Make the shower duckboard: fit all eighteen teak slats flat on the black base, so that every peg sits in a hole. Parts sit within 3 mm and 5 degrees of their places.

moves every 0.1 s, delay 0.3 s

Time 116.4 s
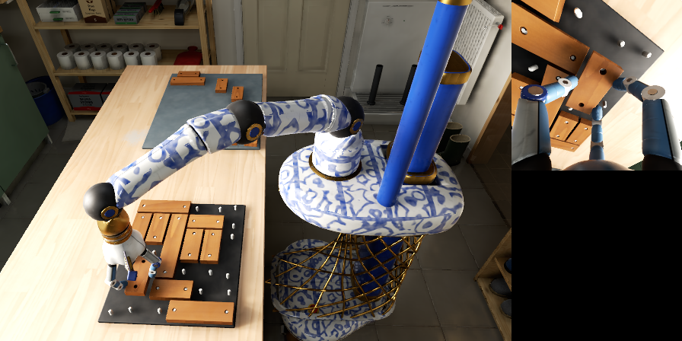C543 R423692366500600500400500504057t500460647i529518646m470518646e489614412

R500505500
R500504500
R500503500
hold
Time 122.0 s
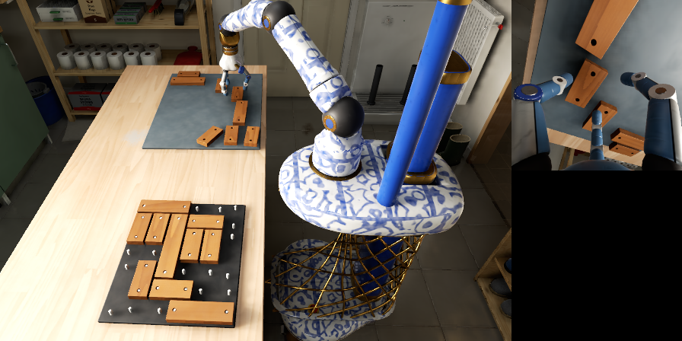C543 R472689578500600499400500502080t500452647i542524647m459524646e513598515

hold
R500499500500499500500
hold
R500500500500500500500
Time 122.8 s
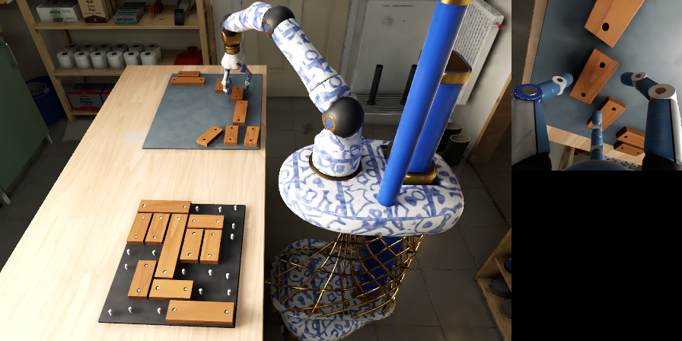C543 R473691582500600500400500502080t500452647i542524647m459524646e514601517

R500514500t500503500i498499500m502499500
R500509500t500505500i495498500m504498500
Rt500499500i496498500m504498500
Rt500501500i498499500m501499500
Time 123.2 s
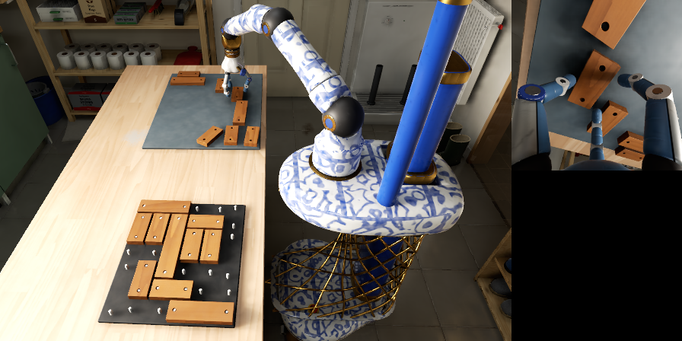C543 R473695582500600500400500503071t500456647i537521647m463522646e513603518

Rt500505499i495496499m505497499
Rt500508499i494496498m506496499
R500498500i494496498
R500487500t500508499i495496499m505496499
R499477498500501500500m503495499
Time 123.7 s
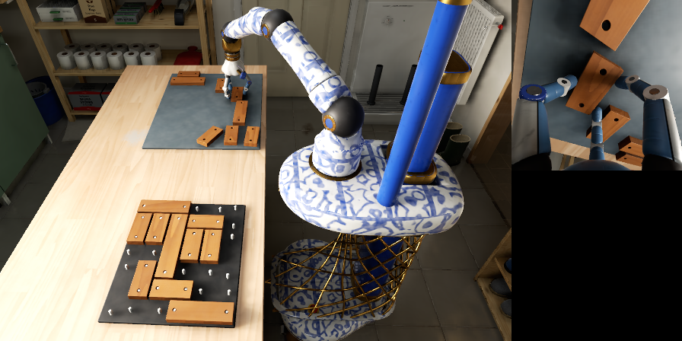C543 R473697582500600500400500503062t500460647i533520647m467520646e513604518

R496477486500504500500i498495499
R492484473500508500500
R488491460500510500500
R487497451500511500500
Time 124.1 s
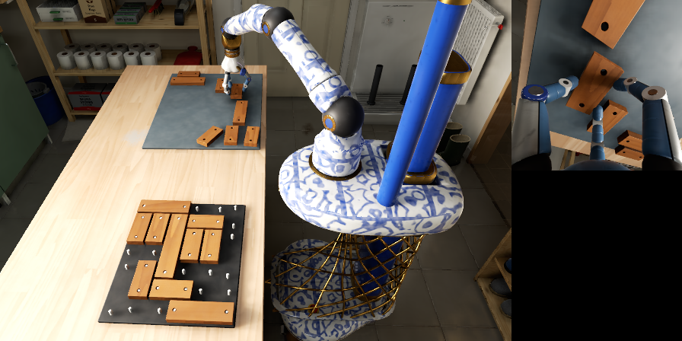C543 R473694582500600500400500503056t500461647i529519646m471519646e513602517

R486499448500512500500
R485499447499513500500i499494499m501495499
R485499447499512499500
R485500447499512499500
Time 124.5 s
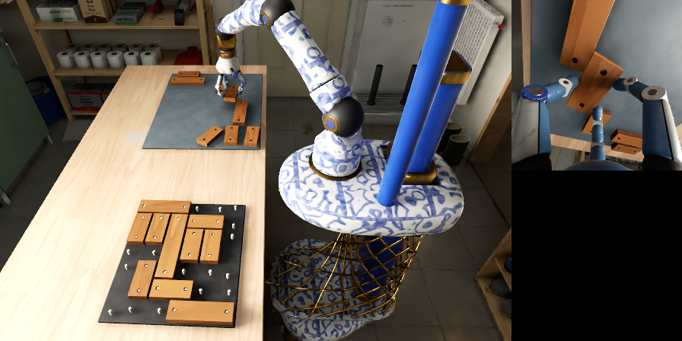C543 R469688568499600501401499515056t500461647i529519646m471519646e512590506

R485500447499512500500
R485499448499512500500
R486499448499512500500i500495500m500495500
R485500447499512500500
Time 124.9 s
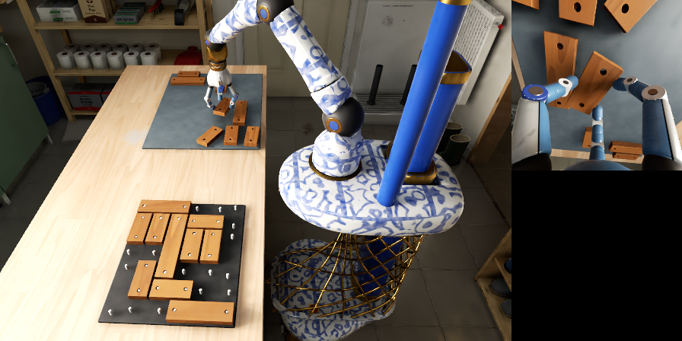C543 R462688545500600501406500534056t500461647i529518646m471518646e509581492

R485500447499512500500
R485500447500512500500i496496499m503497499
R485499448500512500500
R485500447499512500500
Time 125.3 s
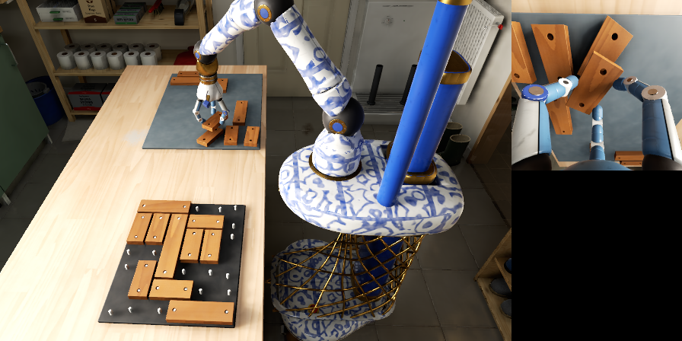C543 R455688519500600501415499553057t500461647i530518646m471518646e508576479

R485500448499512500500
R486499449499512500500t500506498i498496499m501496499
R486499447499512500500i499497499
R485500447500512500500t500505499m500497500
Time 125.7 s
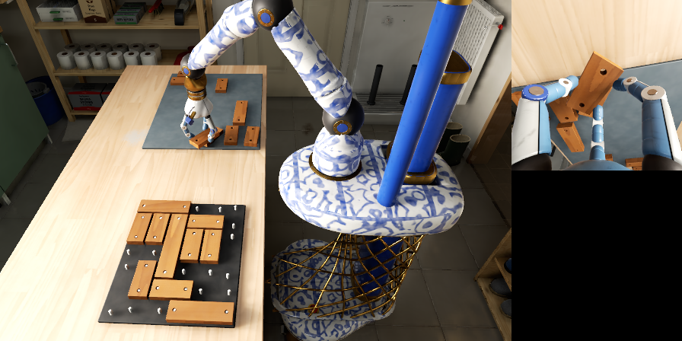C543 R449688495500600501427499568056t500461647i529519646m471519646e507574467

R485500447500512500500t500507499i498496499m501496500
R486500447499512500500m502496499
R486500448499512500500
R485499449500511500500i497495499m502495499
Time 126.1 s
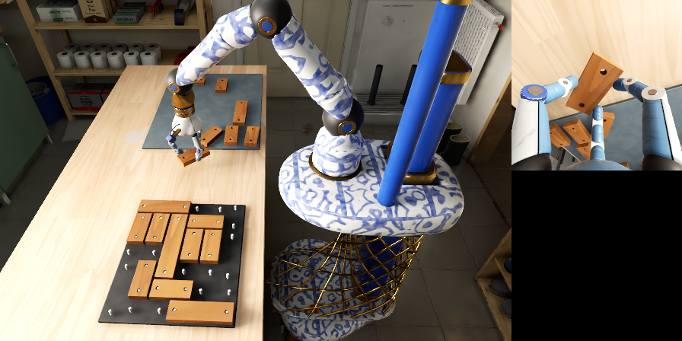C543 R443688475500600500439500579056t500461647i529519646m471519646e505575456

R485499447500512500500
R486500448500512501500
R486500448499512501500i498495499
R485500447499512501500
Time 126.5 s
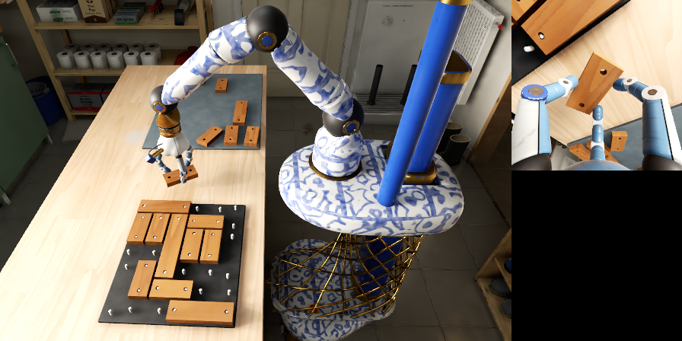C543 R437688451500600500455500589056t500461647i529519646m471519646e502578444

R486500448500512500500
R486499447500512500500
R485499447499512501500
R486500448499512501500
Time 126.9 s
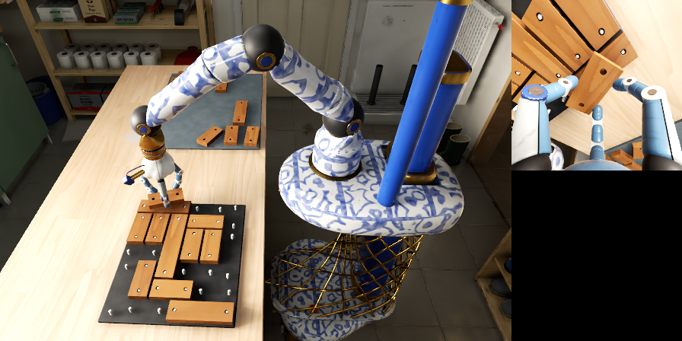C543 R430688425500600500474500597056t500460647i529518646m471518646e499584432

R488504455500511501500
R490507463500509501500
R493508475499507500500
R496507486499504500500
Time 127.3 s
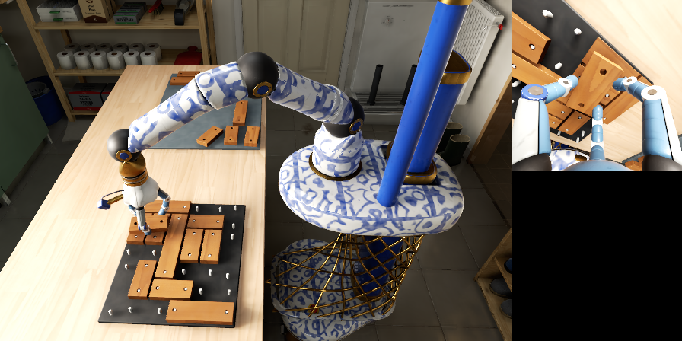C543 R424688402501600500493500600056t500460647i529518646m471518646e496594421

R498504494
hold
hold
hold
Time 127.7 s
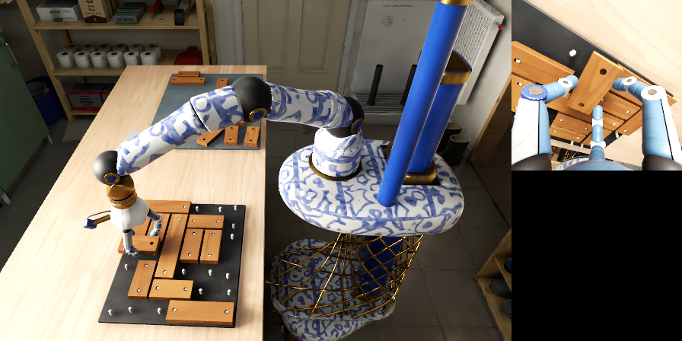C543 R421691390501600501504499600056t500460647i529518646m471518646e493603415

hold
R501502500
R501504499499500501500i499495499
R501505499
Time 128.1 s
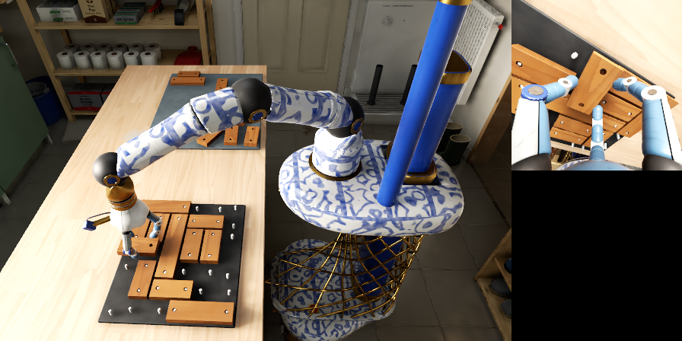C543 R420691389500600500504500600056t500460647i529518646m471518646e493603415

R500505500
R500505501i497497499m503497499
R500504500
hold
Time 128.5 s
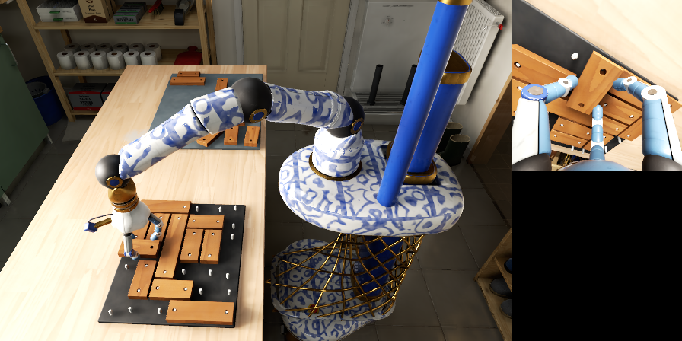C543 R421693389500600500504500600056t500460647i529518646m471518646e493603415

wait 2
R500500501t500504500i499498500m501498500
Rt500499500i500499500m500499500
Ri501500500m499500500
R500501500t500498500i502501500m498501500
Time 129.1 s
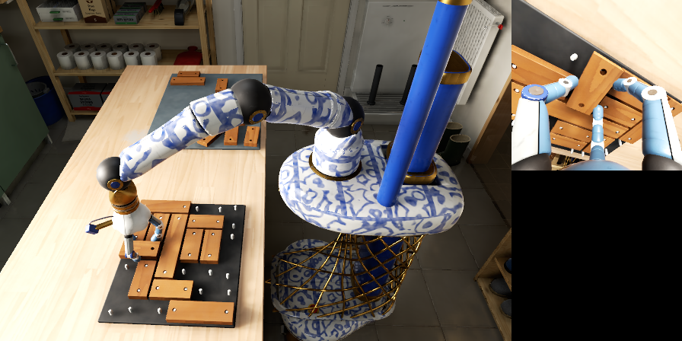C543 R421695389500600499504501600056t500461647i528519646m472519646e493603415

Rt500498500i503501500m497501500
R500499500t500497500i503502500m497502500
R500492500t500494499i506503500m493503500
R500485502t500496500i506502501m493502501
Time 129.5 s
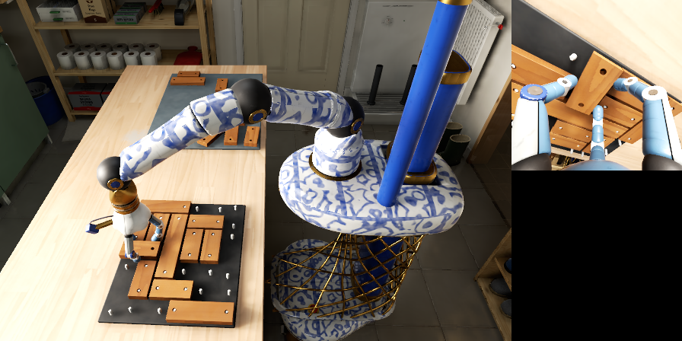C543 R421695389499600499504501600059t500459647i530520646m471520646e493603415

R500483514t500499500i505501501
R499486528t500502500i503500501
R499492541i502500500
R499497549
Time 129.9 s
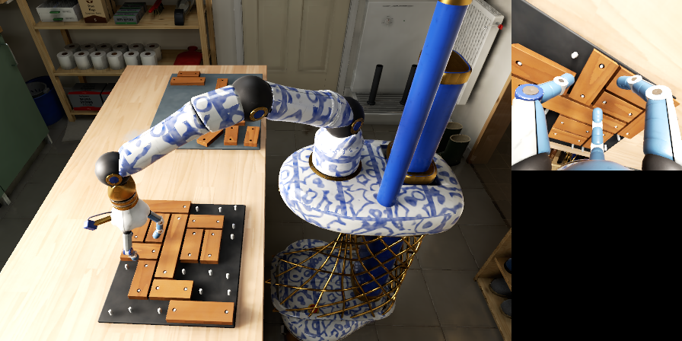C543 R421691390499600499504501600071t500454647i535522646m464522646e494602415

R499499554
R499500553
R499500554501500499500
R498500554
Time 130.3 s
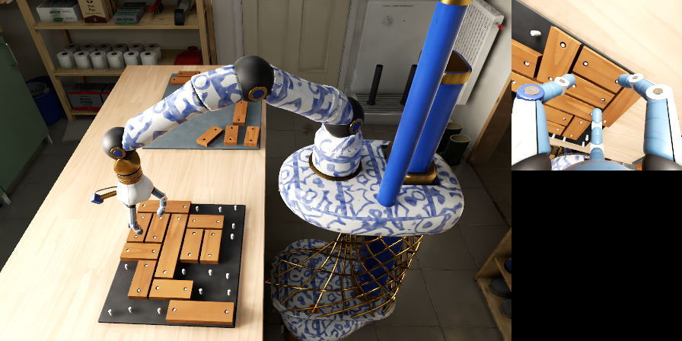C543 R420688409499600499504501600071t500456647i538522647m463522647e494594423

R498499553
R499499554
R499500554
R499500553
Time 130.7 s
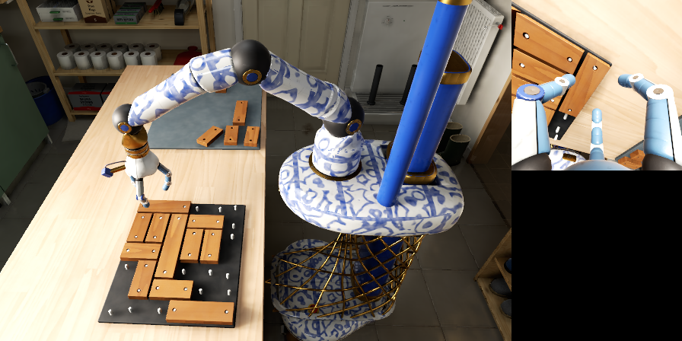C543 R419688432500600500503500600072t500456647i538522647m463522647e493590433

R499500552
R499500553
R499500554
R499500554
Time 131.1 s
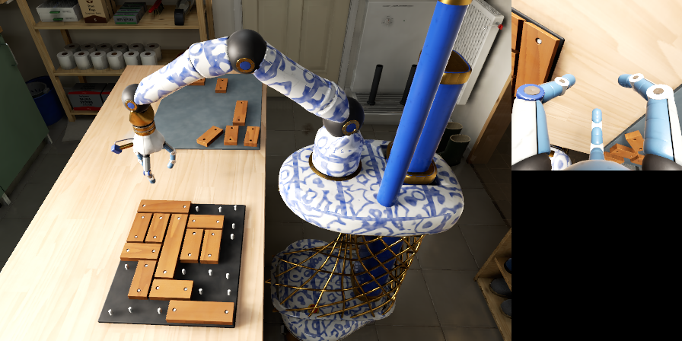C543 R419688456500600500504500600072t500456647i538522647m463522647e491589444

R499499553
R499499553
R499500554
R499500554
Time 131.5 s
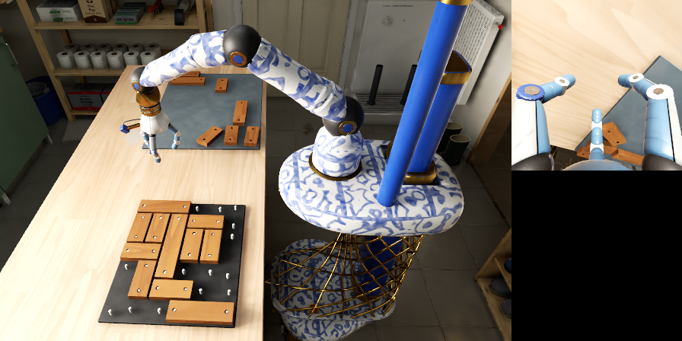C543 R418688480500600500503500600072t500456647i538522647m463522647e489591455

R499500553
R498500553
R498500553501501500500
R499500551
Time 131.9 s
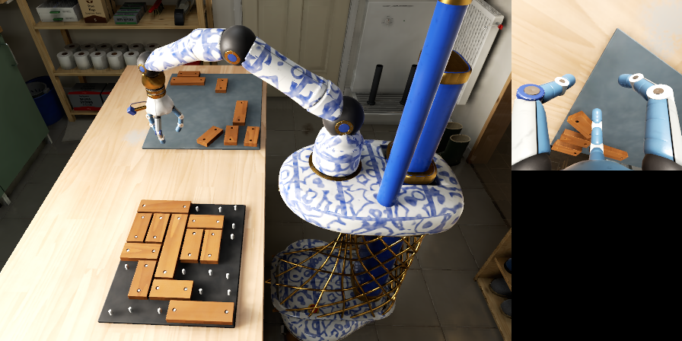C543 R417688503500600500504500600072t500456647i538522647m463522647e486596468

R499502545
R500503538
R500503526
R500503515
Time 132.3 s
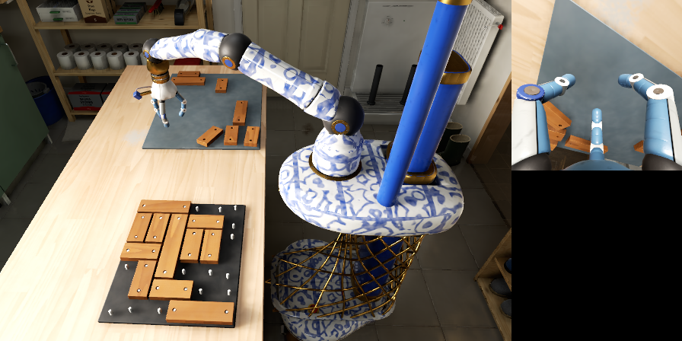C543 R416688524501600500504500600072t500456647i538522647m463522647e484607482

R499502506
hold
hold
hold
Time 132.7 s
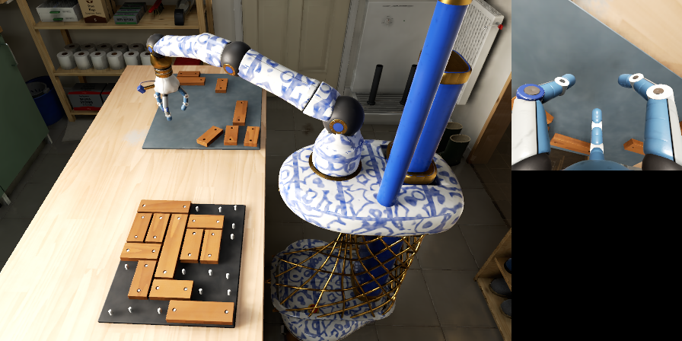C543 R416689536501600500504500600072t500456647i538522647m463522647e483616491

B500499500
B500493500
B500486500
B500478500
B500472500
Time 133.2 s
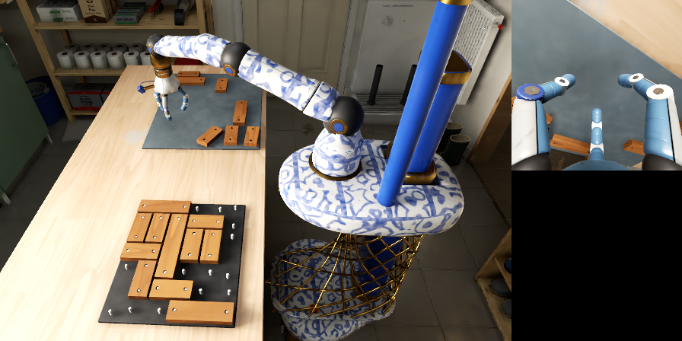C543 R416689536500600500504500600072t500456647i538522647m463522647e483617492

B500465501
B500459500
B500454500
B500451500
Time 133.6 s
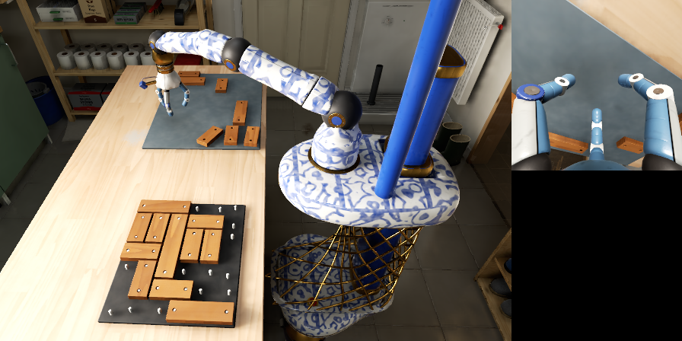C543 R416689545500600500504500600072t500456647i538522647m463522647e483617501

B500447501
B500445501
B500444500
B500444500
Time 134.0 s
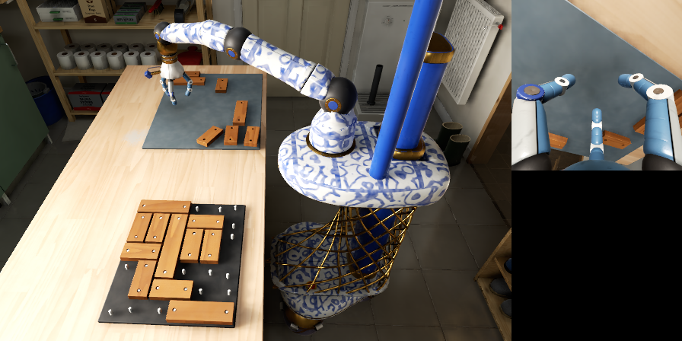C543 R417689562500600500504500600072t500456647i538522647m463522647e484617520

B500445500
B500446500
B500449501
B501453501
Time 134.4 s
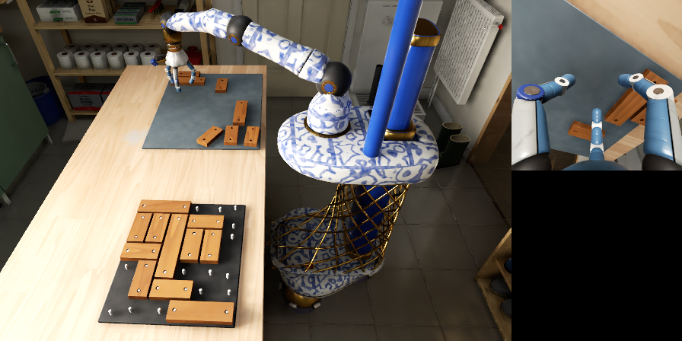C543 R417689587500600500504500600072t500456647i538522647m463522647e484617545

B501460500
B500466500
B500471500
B500478500
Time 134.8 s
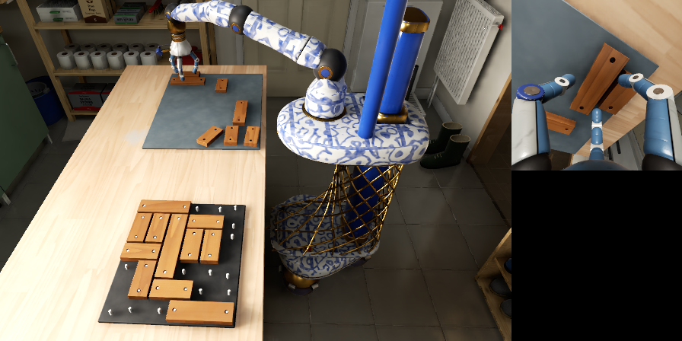C543 R418689612500600500504500600072t500456647i538522647m463522647e485617567

B500485500
B500493500
hold
hold
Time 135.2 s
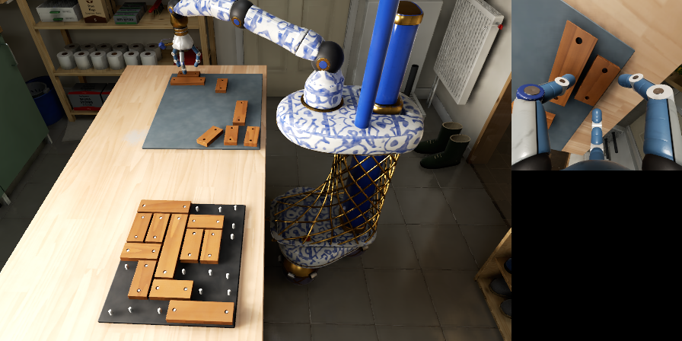C543 R418689625500600500504500600072t500456647i538522647m463522647e485617580

hold
R504505502
R507510504
R505510504500499501500
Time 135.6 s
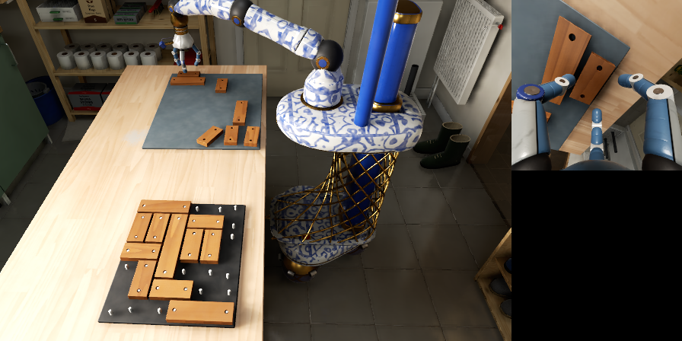C543 R418689627500600500504500600072t500456647i538522647m463522647e485617582

R502508502
R501507500500500500500
R500506500
R500504501
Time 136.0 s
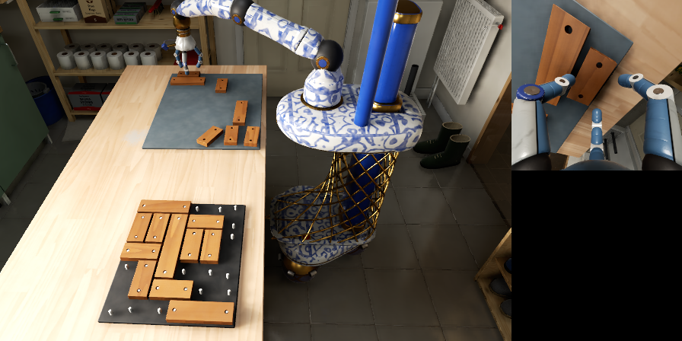C543 R420693628500600500503500600072t500456647i538522647m463522647e485615582

R500501502
R500499504
R501499506
R501500506
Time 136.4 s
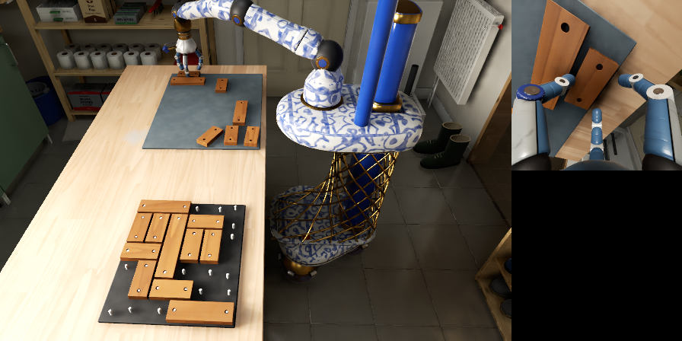C543 R420695628500600500503500600072t500456647i538522647m463522647e485616582

R500500504
R500501500
R500502497
R500504496
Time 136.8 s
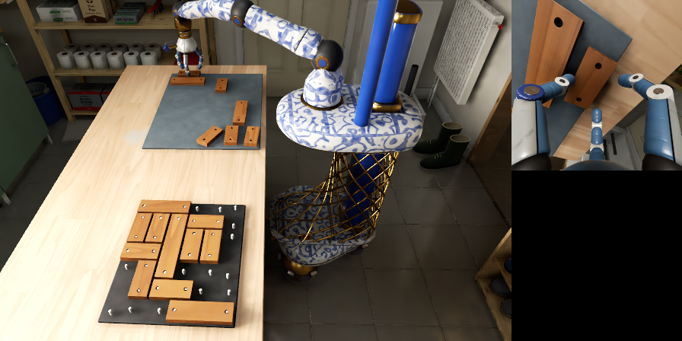C543 R420695630500600500503500600072t500456647i538522647m463522647e486618584

R499506497
hold
R500501500
hold
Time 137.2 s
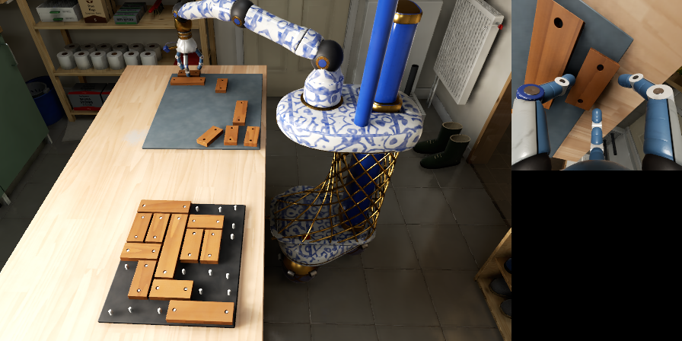C543 R420696630500600500503500600072t500456647i538522647m463522647e485618583

hold
R500500499t500503500i498498500m502498500
R500501498t500505500i496497500m504497500
Rt500505500
R500500499t500505500i496498500m505498500
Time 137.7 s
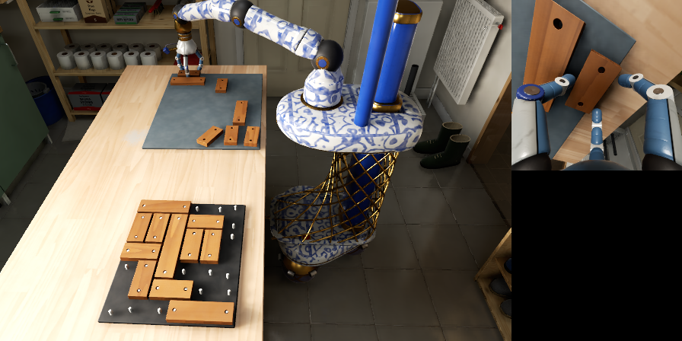C543 R420697629500600500503500600072t500456647i538522647m463522647e485618583

Rt500502499m503498499
Rt500505498i494496498m506496498
hold
R500497500t500507499i494495498m505495499
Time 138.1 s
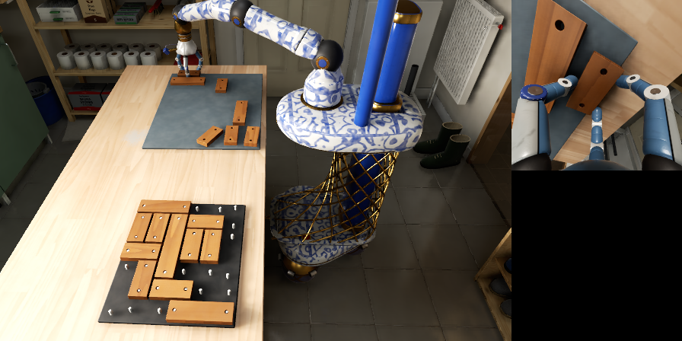C543 R420697629500600500503500600064t500460647i534520647m466520647e485618583

R500487500i497496499
R501478498i498496500m502496500
R504477487500496500500
R508483473499493500500
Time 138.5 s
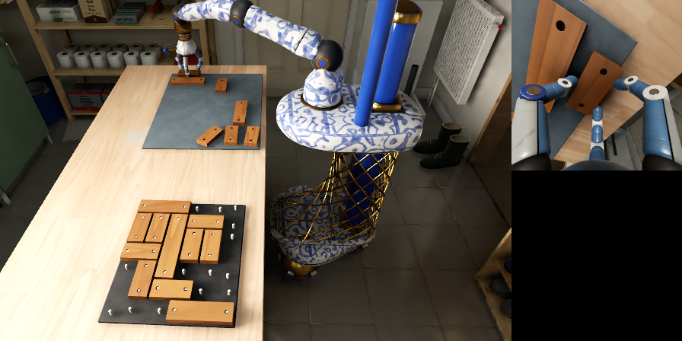C543 R420697629500600500503500600058t500461646i530519645m470519646e485617583

R511490460500491500500i499495499m502495499
R513497453500490499500
R514499448500489499500
R514499448500489499500m501495500
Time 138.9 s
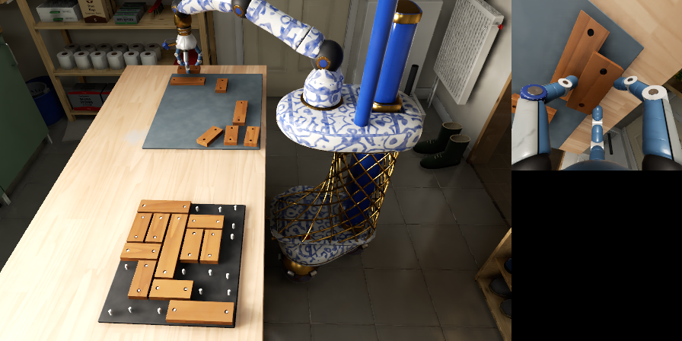C543 R422688620499600500496500600058t500461646i530519646m470519646e487607578

R514499448499489499500
R514499447499489499500
R513500448500490499500
R514500449500490499500i500495500m500494499
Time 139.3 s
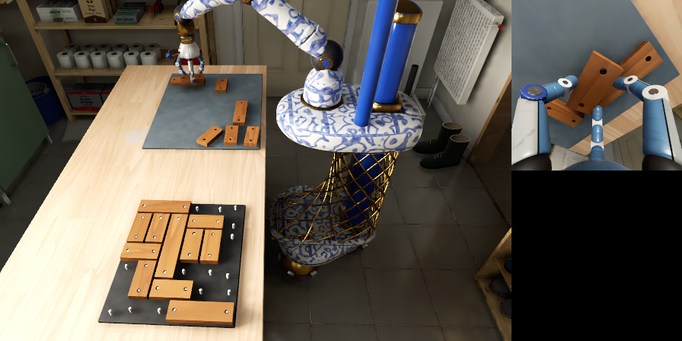C543 R428688601499600501482499598058t500460647i531518646m470519646e492591564

R514499449499489499500
R514499448499489500500
R513500447500489500500
R513500448500490499500
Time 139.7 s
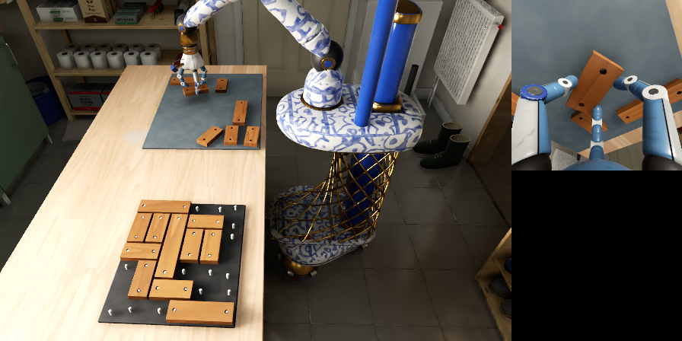C543 R435688575500600500464499593058t500460647i531518646m470518646e498582552

R514499448499490499500
R514499448499489499500
R514499449500489500500
R513500449500489500500
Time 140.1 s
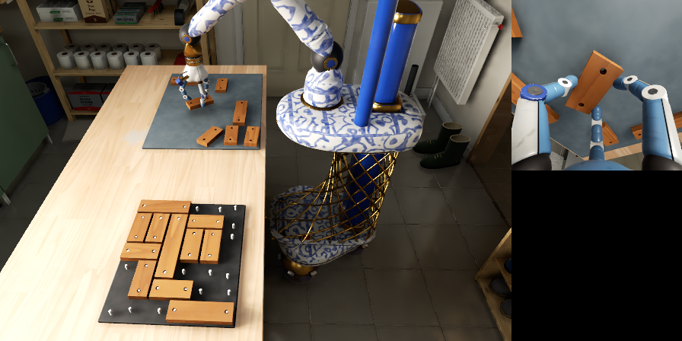C543 R440688555500600501451499587058t500460647i531518646m470518646e505576543

R514500448499490499500
R514500448499490499500
R514500448500489500500
R514499448500489500500
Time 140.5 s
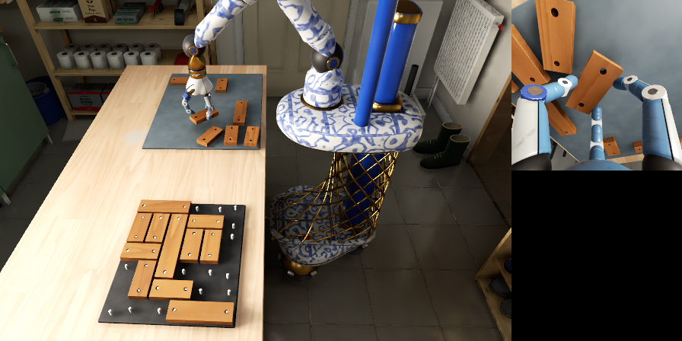C543 R446688532499600501437499578058t500460647i531518646m470518646e510573535

R514499448499489500500
R513500450499489500500
R514500449499490500500
R514500448499490500500
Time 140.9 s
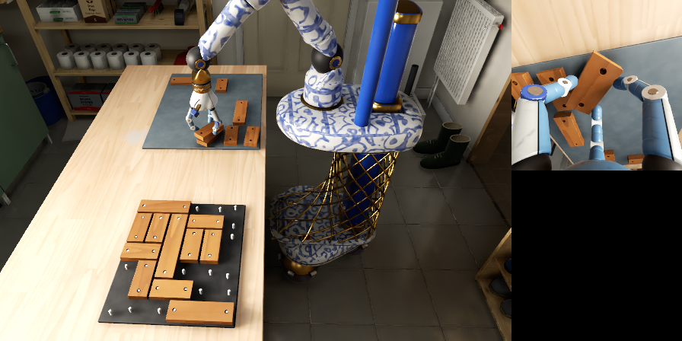C543 R454688506500600500424500565058t500460647i531518646m470518646e513573527

R514499448500489500500
R514499449500489500500
R514500448499490500500
R514500449499489500500
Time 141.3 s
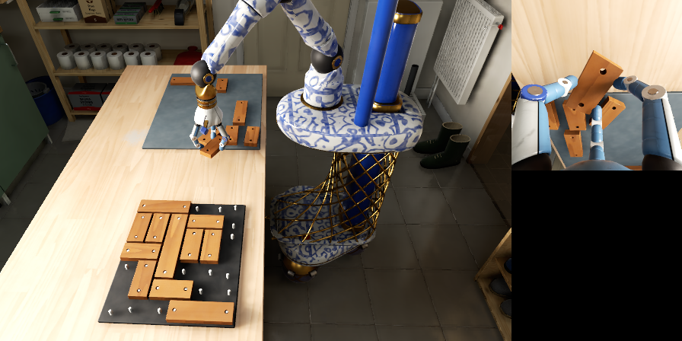C543 R460688483500600500414500551058t500460647i531518646m470518646e515575518

R514500448500489500500
R514500449500490500500
R514500449499489500500
R514499449499489500500
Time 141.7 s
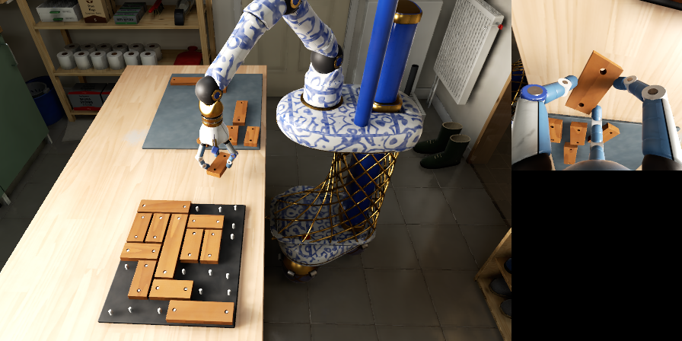C543 R466688460500600500407500536058t500460647i531518646m470518646e516580508

R514499448499489500500
R513500450499490500500
R512504456499490500500
R510507464499491501500
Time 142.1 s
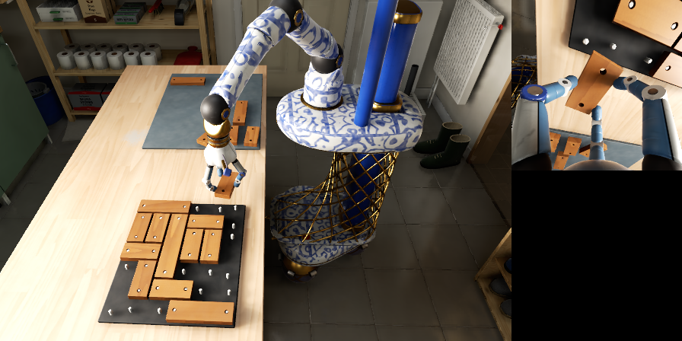C543 R472688440500600501403500522058t500460647i531518646m470518646e516588497

R506507476499494501500
R504506486499497500500
R502504494499498500500
hold
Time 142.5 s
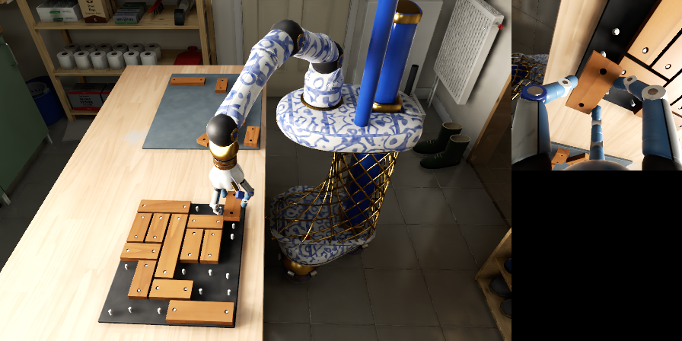C543 R478690419500600501400500506058t500460647i531518646m470518646e517600486

hold
hold
hold
R499502500
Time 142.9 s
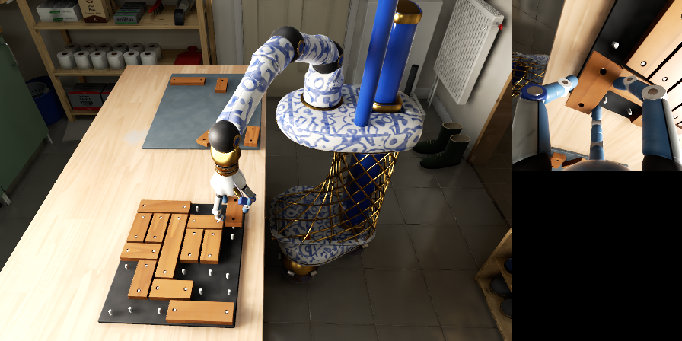C543 R478691417500600500400500504058t500460647i531518646m470518646e517603484

R499505501
R499507501
R500506501
R500504500
R500502500
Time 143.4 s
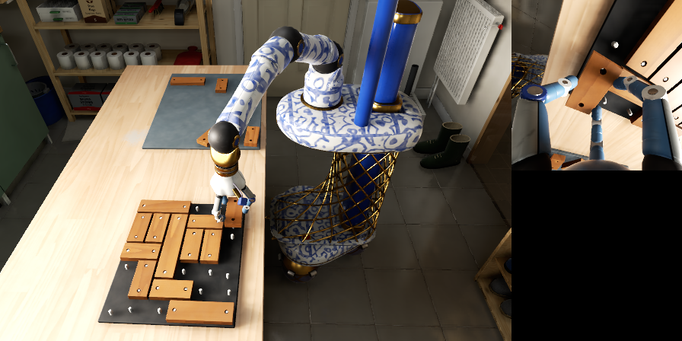C543 R478692417500600500400500504058t500460647i531518646m470518646e516603484

R500501500
hold
hold
R500500500t500506499i500497500m500497500
